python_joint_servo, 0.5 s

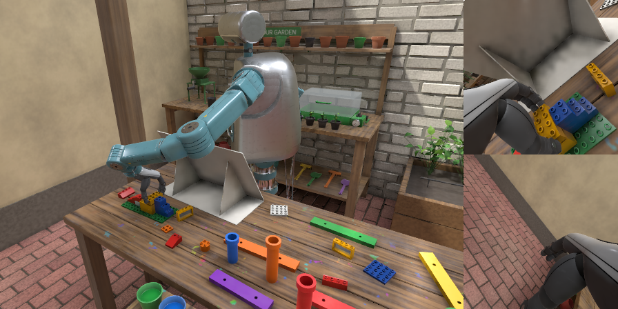R joints -49 19 92 121 86 -84 -28, 98 -580 218, -1 0 -100, 97 -25 -1, 96, tips 15 -12 123, 21 106 124, 4 106 125. L joints 58 58 -64 74 109 -87 -110, 420 365 69, 0 0 -100, 46 89 0, 59, tips 15 -11 124, 24 -84 125, 6 -84 125. Torso joints 292. Base. Camera 34 1312 654, 8 -91 -40, -100 -8 -2
right.servo_j([-0.861, 0.331, 1.607, 2.105, 1.504, -1.461, -0.497])
right.gripper.move(0.096)
right.move_thumb(0.015, -0.012, 0.123)
right.move_index(0.021, 0.106, 0.124)
right.move_middle(0.004, 0.106, 0.125)
left.servo_j([1.006, 1.015, -1.124, 1.283, 1.902, -1.518, -1.926])
left.gripper.move(0.059)
left.move_thumb(0.015, -0.011, 0.124)
left.move_index(0.024, -0.084, 0.125)
left.move_middle(0.006, -0.084, 0.125)
torso.move(0.292)
base.move(0.000, 0.000, 0.000)

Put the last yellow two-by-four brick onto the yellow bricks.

left.servo_j([1.006, 1.015, -1.124, 1.282, 1.901, -1.517, -1.927])
left.gripper.move(0.076)
left.move_thumb(0.015, -0.003, 0.124)
left.move_index(0.024, -0.093, 0.125)
left.move_middle(0.006, -0.092, 0.125)
